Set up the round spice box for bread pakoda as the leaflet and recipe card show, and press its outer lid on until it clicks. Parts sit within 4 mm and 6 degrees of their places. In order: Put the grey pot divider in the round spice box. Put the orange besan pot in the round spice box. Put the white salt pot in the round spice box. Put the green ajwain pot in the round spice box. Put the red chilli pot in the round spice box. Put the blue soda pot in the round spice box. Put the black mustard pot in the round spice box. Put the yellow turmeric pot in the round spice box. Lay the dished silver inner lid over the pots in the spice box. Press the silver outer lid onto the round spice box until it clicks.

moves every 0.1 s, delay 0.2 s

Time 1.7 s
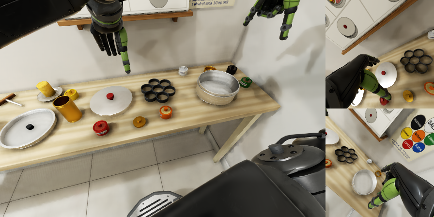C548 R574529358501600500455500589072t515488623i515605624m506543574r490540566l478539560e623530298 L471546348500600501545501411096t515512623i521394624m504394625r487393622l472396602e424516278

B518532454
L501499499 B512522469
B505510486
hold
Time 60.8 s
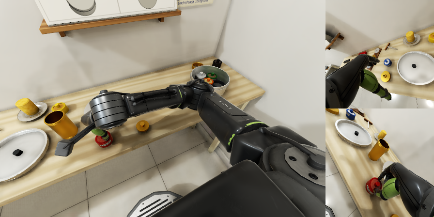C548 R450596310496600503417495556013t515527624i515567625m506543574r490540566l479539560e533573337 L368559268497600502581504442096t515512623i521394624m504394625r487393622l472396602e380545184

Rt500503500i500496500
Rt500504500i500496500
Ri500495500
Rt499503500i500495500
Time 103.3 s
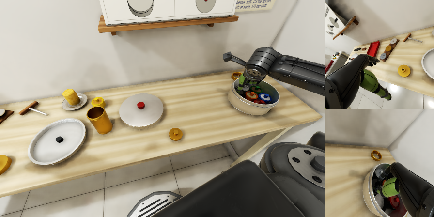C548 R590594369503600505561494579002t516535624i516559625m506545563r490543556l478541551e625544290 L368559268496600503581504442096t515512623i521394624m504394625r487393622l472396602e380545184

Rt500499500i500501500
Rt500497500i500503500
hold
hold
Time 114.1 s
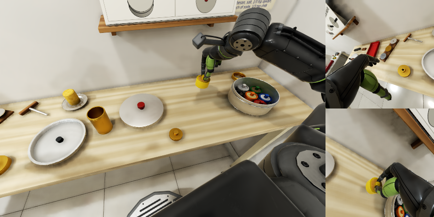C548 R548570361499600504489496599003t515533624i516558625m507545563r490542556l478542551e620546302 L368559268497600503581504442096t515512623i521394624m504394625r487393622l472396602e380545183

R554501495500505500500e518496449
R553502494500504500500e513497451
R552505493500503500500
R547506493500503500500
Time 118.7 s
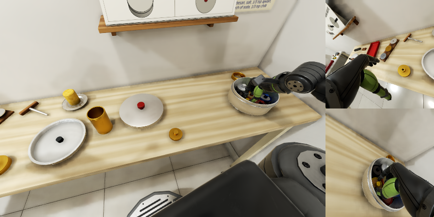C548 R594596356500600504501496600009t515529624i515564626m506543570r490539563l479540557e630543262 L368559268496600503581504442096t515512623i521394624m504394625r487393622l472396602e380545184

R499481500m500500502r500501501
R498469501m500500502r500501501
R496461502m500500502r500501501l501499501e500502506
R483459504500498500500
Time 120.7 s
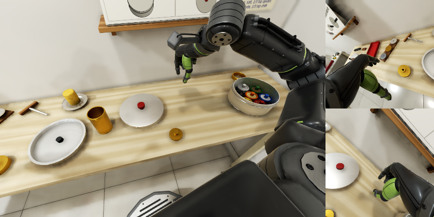C548 R513565352499600504456496590021t515522624i515572626m507543574r490540566l479539560e594547330 L368559268496600502581504442096t515512623i521394624m504394625r487393622l472396602e380545184

R447501480500488500500
R448502479500488500500
R449503477500488501500
R450503476500488501500
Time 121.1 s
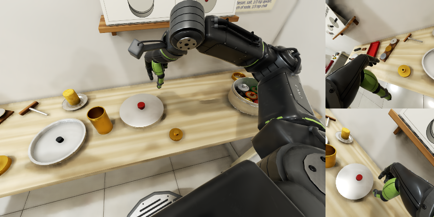C548 R490566343498600503441496581021t515522624i515572626m507543574r490540566l479539560e573546340 L368559268496600502581504442096t515512623i521394624m504394625r487393622l472396602e380545183

R451504475500488501500
R451505474500489501500
R452507474500489501500e452499500
R452508474500489501500e453499497
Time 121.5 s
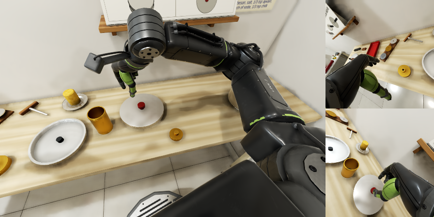C548 R471568334498600503429496571021t515522624i515572626m507543574r490540566l479539560e558546342 L368559268497600502581504442096t515512623i521394624m504394625r487393622l472396602e380545183

R452510475500490501500e455502495
R452513476500491501500e455504492
R452516479500491501500
R453519482500491501500
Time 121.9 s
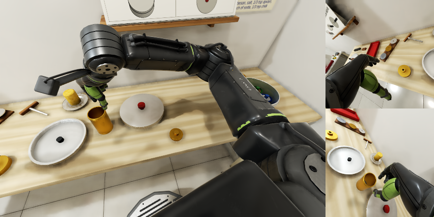C548 R450572323497600502419497559021t515522624i515572626m507543574r490540566l479539560e537546341 L368559268497600502581504442096t515512623i521394624m504394625r487393622l472396602e380545184

R453523484500492501500
R454527488501493501500
R456530491501494501500e467512483
R461530495500495501500e473502485
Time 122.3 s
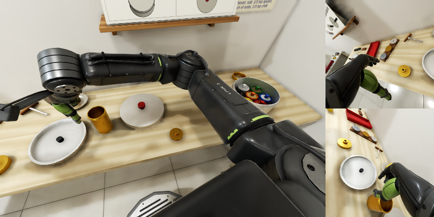C548 R429580314497600501412497548021t515522624i515572626m507543574r490540566l479539560e520550336 L368559268497600502581504442096t515512623i521394624m504394625r487393622l472396602e380545184

R468527498500496501500e480494488
R477520501500497501500e484494490
R485514501e488499492
R493506502e495501496
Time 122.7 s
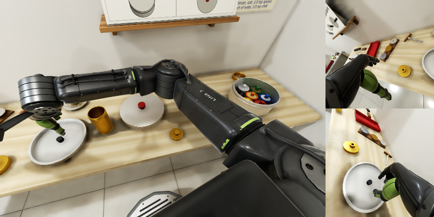C548 R411594311497600502408497540021t515522624i515572626m507543574r490540566l479539560e506551328 L368559268497600502581504442096t515512623i521394624m504394625r487393622l472396602e381544184

R499502501500500501500e499500499
hold
hold
hold
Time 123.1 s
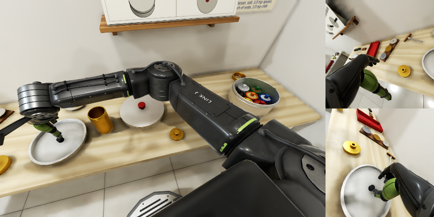C548 R407597312496600501408496539021t515522624i515572626m507543574r490540566l479539560e505551327 L368559268497600502581504442096t515512623i521394624m504394625r487393622l472396602e381545184

hold
R502498499
R503497498
hold
hold
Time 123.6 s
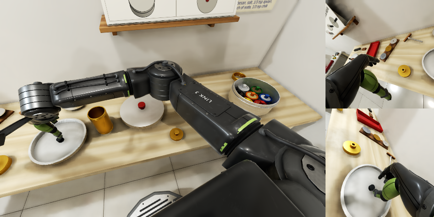C548 R408597311496600501408496539021t515522624i515572626m507543574r490540566l479539560e505551328 L368559268497600502581504442096t515512623i521394624m504394625r487393622l472396602e381545184

hold
R503503498
R505507497
R505512497
R504514497
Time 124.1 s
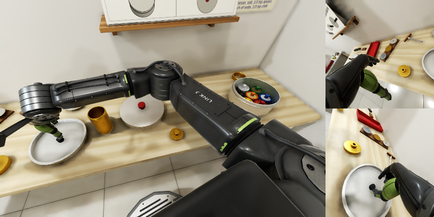C548 R409598311496600501408496539021t515522624i515572626m507543574r490540566l479539560e506552328 L368559268497600502581504442096t515512623i521394624m504394625r487393622l472396602e381545184

R503512498
R501507499
R501503499
hold
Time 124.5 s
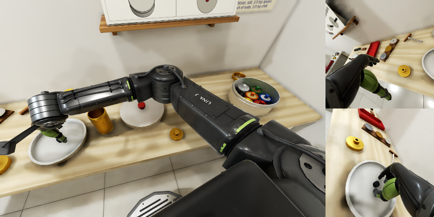C548 R409603310496600501408496539021t515522624i515572626m507543574r490540566l479539560e506554328 L368559268497600502581504442096t515512623i521394624m504394625r487393622l472396602e380545184

hold
Rt501506500i500494500
hold
Rt500506500i500494500
Rt500504500i500493500
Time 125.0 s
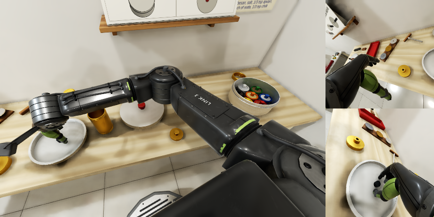C548 R409604310496600501408496539020t515522624i515571626m507543574r490540566l479539560e506555328 L368559268497600502581504442096t515512623i521394624m504394625r487393622l472396602e380545184

Rt500504500i500494500
Rt500504500i500493500
Rt500504500i500497499
Rt500503499i501494498
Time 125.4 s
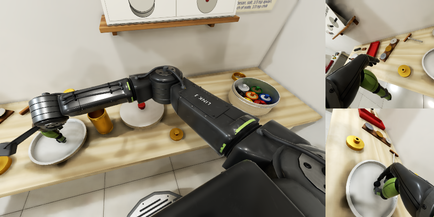C548 R409604310496600501408496539008t515529624i515563626m507543574r490540566l479539560e506555328 L368559268497600502581504442096t515512623i521394624m504394625r487393622l472396602e381545184

Rt500510497i502487496m500500498r500501498l500501498
Rt501517494i503480493m500500497r500500497l500500497
Rt502520493i504480492m500500497l501500497
Rt502520493i504480492m500500497r500500497l501500497
Rm500500497r500500497
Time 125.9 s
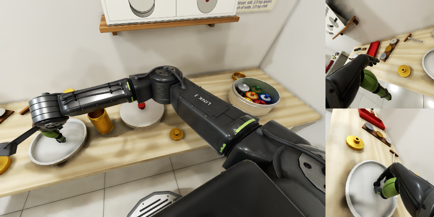C548 R409604310496600501408496539006t515531624i516560626m507543571r490540564l479539557e506555328 L368559268497600502581504442096t515512623i521394624m504394625r487393622l472396602e381545184

Rm500500497l500500498
Ri501480492m500500497r500500497l500500498
R501497500
R501490500t503520493m500500497r500501497l500501498
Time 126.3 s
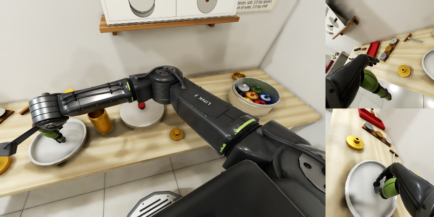C548 R409604310496600501408496539006t515531624i518559626m507543568r490540561l479539555e506555328 L368559268497600502581504442096t515512623i521394624m504394625r487393622l472396602e381545184

R501480500
R502468499
R503459499500501500500t504520493m500501498r500501498l500501498e498474500 Le500500500
R505451499500502500500e502459500
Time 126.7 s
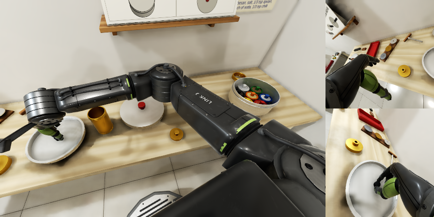C548 R409596310496600501408496539006t514531624i516560626m507543565r490541558l479540553e506551328 L368559268497600502581504442096t515512623i521394624m504394625r487393622l472396602e381545184

R510447500500502500500
R522451504500502500500m500501499r499501499l500501499
R534461509500503500500
R544475515500503500500
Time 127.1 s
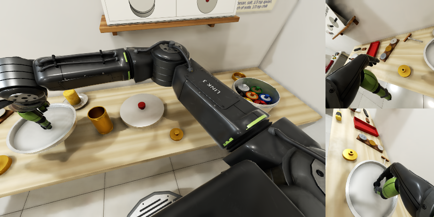C548 R414576311496600502409496542006t515531624i516560626m507545563r490541556l478541551e510537330 L368559268497600503581504442096t515512623i521394624m504394625r487393622l472396602e381545184

R550487517500503500500
R553495519500503500500
R553498519500504500500
R553501519499504499500
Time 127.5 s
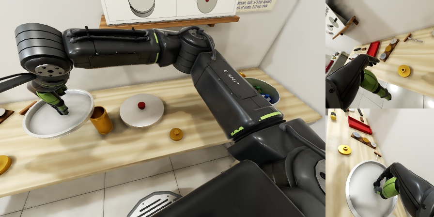C548 R430569317496600502411495545007t516531624i516560626m507545563r490542556l478542551e522534336 L368559268497600502581504442096t515512623i521394624m504394625r487393622l472396602e380545184

R553502519499504499500
R554502519500504499500
R554502519500504499500e554503501
R553501519500504500500
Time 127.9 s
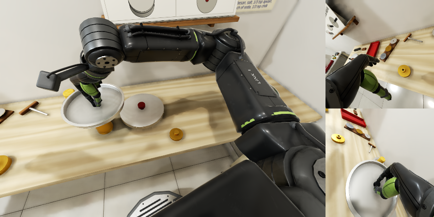C548 R452570325496600502414495551007t516531624i516560626m507545563r490542556l478542551e543537341 L368559268497600502581504442096t515512623i521394624m504394625r487393622l472396602e380545184

R553501519500504500500
R553502519500504499500
R553502519500504499500
R553501519500505500500
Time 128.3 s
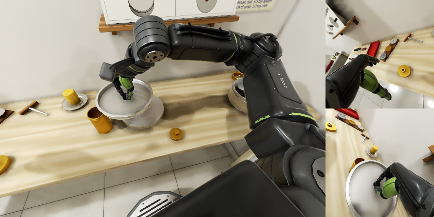C548 R475570334496600503417495556007t516531624i516560626m507545563r490542556l478542551e567539341 L368559268497600503581504442096t515512623i521394624m504394625r487393622l472396602e380545184

R553501518499505500500
R553500518500504499500e550502471
R553501518500504499500
R552501518500505500500
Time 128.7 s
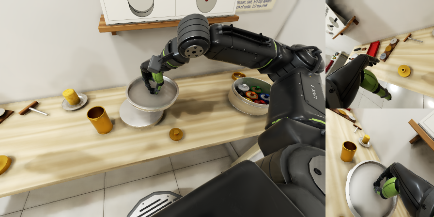C548 R497571342496600502421495561007t516531624i516560626m507545563r490542556l478542551e590543333 L368559268497600502581504442096t515512623i521394624m504394625r487393622l472396602e380545183

R552501518500505500500
R553501518500504499500
R553501518500504499500
R553501517500504500500
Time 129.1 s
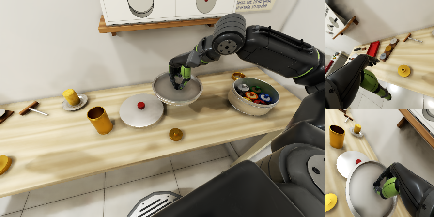C548 R522572351497600503426496567007t516531624i516560626m507545563r490542556l478542551e612546314 L368559268497600502581504442096t515512623i521394624m504394625r487393622l472396602e380545183

R553501517500504500500
R552502516500504500500
R552502516500504500500
R552503516500504499500e512502474
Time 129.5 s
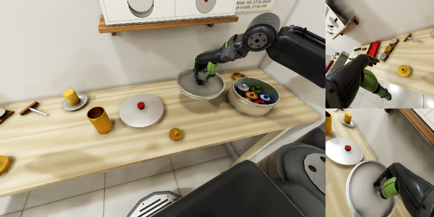C548 R541573358497600503429495571007t516531624i516560626m507545563r490542556l478542551e620546302 L368559268497600503581504442096t515512623i521394624m504394625r487393622l472396602e380545183

R553503516499504499500e509504479
R552504515499504500500
R552504515500504500500
R552506514
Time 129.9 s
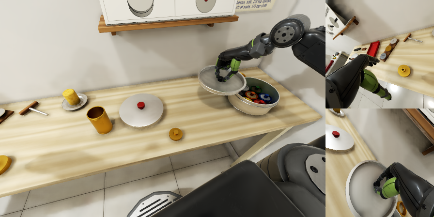C548 R566575366497600503434496575007t516531624i516560626m507545563r490542556l478542551e626547288 L368559268496600503581504442096t515512623i521394624m504394625r487393622l472396602e380545184

R553506514500503499500
R552507514500503499500
R551508514500503500500
R546509513
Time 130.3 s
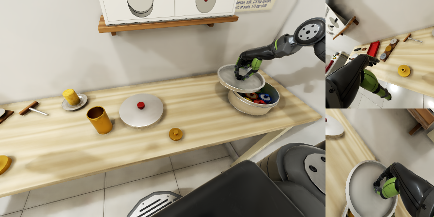C548 R586577372497600503437496578007t516531624i516560626m507545563r490542556l478542551e627546284 L368559268496600503581504442096t515512623i521394624m504394625r487393622l472396602e379545184

R540509511
R529507509500501499500
R519504506
R509501503
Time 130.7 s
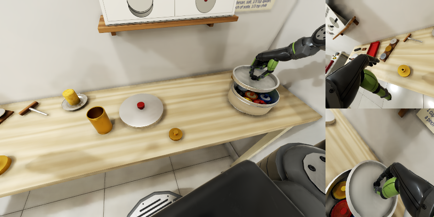C548 R606582378497600503439496579007t516531624i516560626m507545563r490542556l478542551e627546285 L368559268496600503581504442096t515512623i521394624m504394625r487393622l472396602e379545183

hold
hold
hold
hold
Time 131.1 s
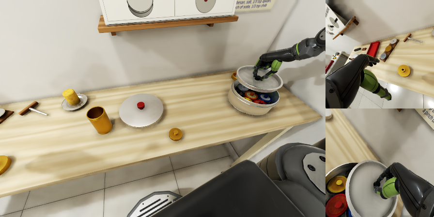C548 R609583378497600503440496580007t516531624i516560626m507545563r490542556l478542551e627546286 L368559268496600502581504442096t515512623i521394624m504394625r487393622l472396602e379545184

R499499501
R497499501e501504501
hold
hold
hold
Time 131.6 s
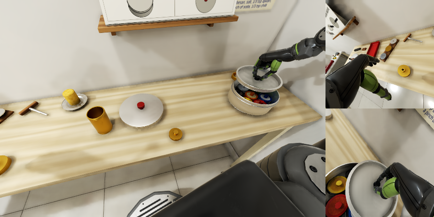C548 R609583379498600503440496580007t516531624i516560626m507545563r490542556l478542551e627547286 L368559268496600502581504442096t515512623i521394624m504394625r487393622l472396602e379545184

R497499494
R495500488
R494500482
R492500479
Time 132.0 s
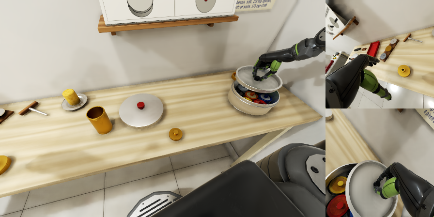C548 R608583376498600503440496580007t516531624i516560626m507545563r490542556l478542551e627547284 L368559268496600502581504442096t515512623i521394624m504394625r487393622l472396602e379545183

R492501479
R493503481
R495504488
R498504496
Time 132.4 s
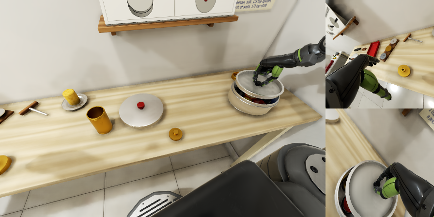C548 R605583368498600503440496580007t516531624i516560626m507545563r490542556l478542551e629547277 L368559268496600503581504442096t515512623i521394624m504394625r487393622l472396602e379545184

R499505500
R499506500
R499506500
R499507500
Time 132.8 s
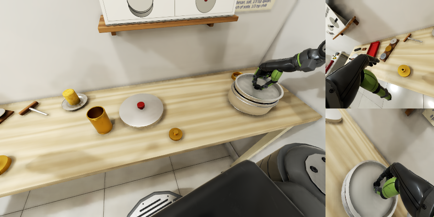C548 R604586366497600503440496580007t516531624i516560626m507545563r490542556l478542551e629547273 L368559268496600502581504442096t515512623i521394624m504394625r487393622l472396602e379545184

R499507501
R499506501
R499505501
R499504500t501515495i502485495r500501500
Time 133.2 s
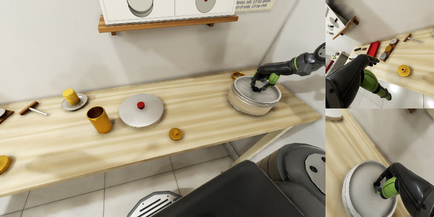C548 R604590366497600503440496580007t516531624i516560626m507545563r490542556l478542551e629547273 L368559268496600503581504442096t515512623i521394624m504394625r487393622l472396602e379545184

Rt501505499i501495499
Rt500499500i500501500r500499500
Rt500497500i500503500r500499500
Rt500495500i499505500
Rt500489500i500512499m500498503r500499504l500498504
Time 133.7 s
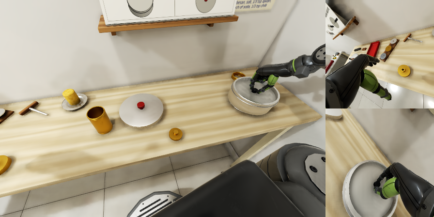C548 R604591366497600503440496580009t516529624i516561626m507545563r490542556l478542551e630547273 L368559268496600503581504442096t515512623i521394624m504394625r487393622l472396602e379545184

Rt500492500m500499503l500499503
Rt500496500i500507499m500499507r500499507l501498506
Rt499500500m500500506l501499502
Ri499499500m499500506r500499503l500500502
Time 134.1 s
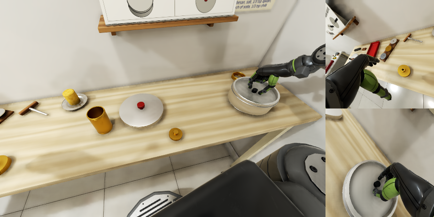C548 R604591366497600503440496580023t516520624i516572625m507544566r490540559l478541554e629547273 L368559268496600503581504442096t515512623i521394624m504394625r487393622l472396602e379545184

Rm499500505r500500502l500500502
Rr500500502
Rm500500502r500500502
Rr500500502l500500502
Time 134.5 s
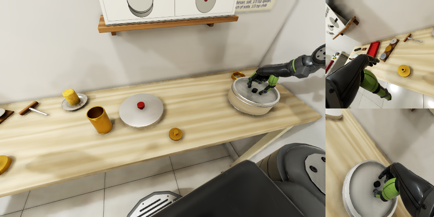C548 R604591366497600503440496580022t515521624i515573625m506543573r490540564l478540557e630547273 L368559268496600503581504442096t515512623i521394624m504394625r487393622l472396602e379545184

hold
R500498501l501500501
R500491500
R498482500l501499501
R494473499
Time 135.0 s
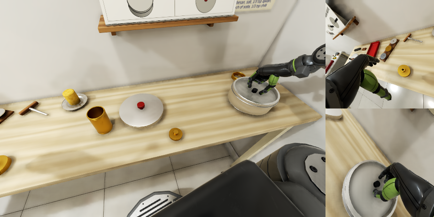C548 R605590366497600503440496580022t515521624i515573625m506543574r490540566l479540559e629547273 L368559268496600503581504442096t515512623i521394624m504394625r487393622l472396602e379545184

R487467499
R473471497
R458479495e500501505
R449487494
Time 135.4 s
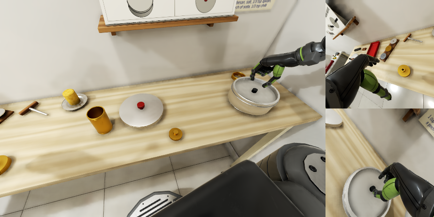C548 R601579366498600503440496580022t515521624i515573625m506543574r490540566l479539560e629546274 L368559268496600503581504442096t515512623i521394624m504394625r487393622l472396602e379545184

R446493495t500493500i500507500
R446498495t500491500i500509500
R446500495
R446503495
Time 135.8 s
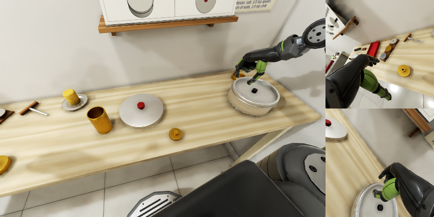C548 R577574362498600503440496580029t515516624i515578625m506544574r490540566l479539560e629546279 L368559268496600502581504442096t515512623i521394624m504394625r487393622l472396602e380545184

R446504495
R447504495
R447505495
R447506496
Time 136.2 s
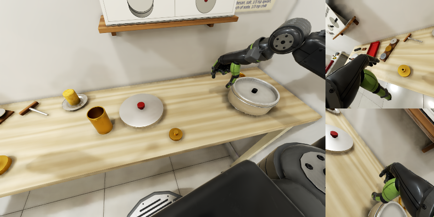C548 R554576360498600503439496579035t515512624i515581625m506544574r490540566l479539560e625545290 L368559268496600502581504442096t515512623i521394624m504394625r487393622l472396602e380545184

R447507496
R447507495501501501500
R447507495
R447507494e467504544
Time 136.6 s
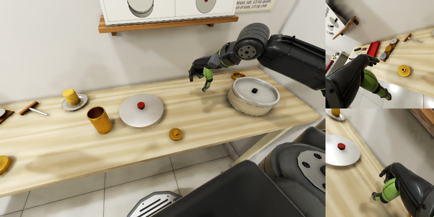C548 R534578357498600503439496580035t515512624i515581625m506544574r490540566l479539560e620546303 L368559268496600502581504442096t515512623i521394624m504394625r487393622l472396602e380545184

R447507494500500500500e461501543
R448507494
R448508493
R448510492
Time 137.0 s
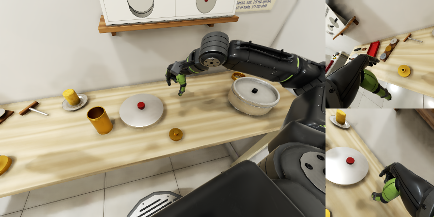C548 R511582354497600503440496580035t515512624i515581625m506544574r490540566l479539560e605548321 L368559268496600502581504442096t515512623i521394624m504394625r487393622l472396602e380545183

R450512492
R456513494
R462513495
R472511496e471504510
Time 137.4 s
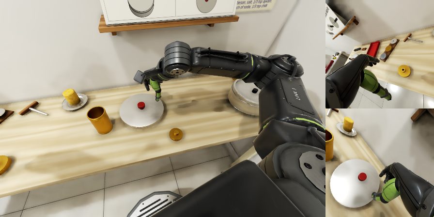C548 R488587351498600503440496580035t515512624i515581625m506544574r490540566l479539560e580552337 L368559268496600502581504442096t515512623i521394624m504394625r487393622l472396602e380545183

R482508497e480501505
R492503499 Le500499499
R498500499
hold
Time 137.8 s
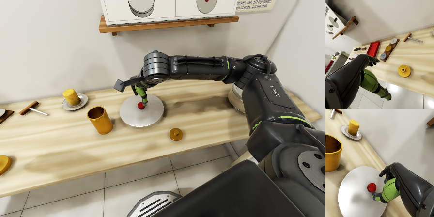C548 R478592350497600504440495580035t515512624i515581625m506544574r490540566l479539560e571554340 L368560268496600503581504442096t515512623i521394624m504394625r487393622l472396602e380545183

hold
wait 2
R502500500
R504500500
hold
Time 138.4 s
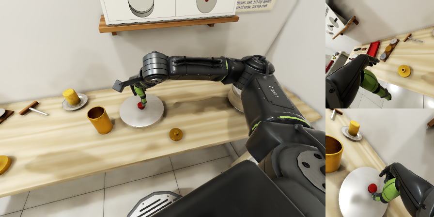C548 R478591349497600504440495580035t515512624i515581625m506544574r490540566l479539560e571554340 L368559268497600502581504442096t515512623i521394624m504394625r487393622l472396602e380545183

hold
hold
R501503498
R503507496
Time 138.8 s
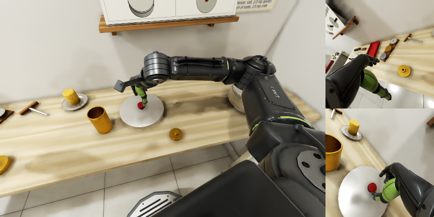C548 R479591350497600504440495580035t515512624i515581625m506544574r490540566l479539560e571554340 L368559268497600502581504442096t515512623i521394624m504394625r487393622l472396602e380545183

R503512495
R503514496
R502512498e501504499
R502507499e502499500
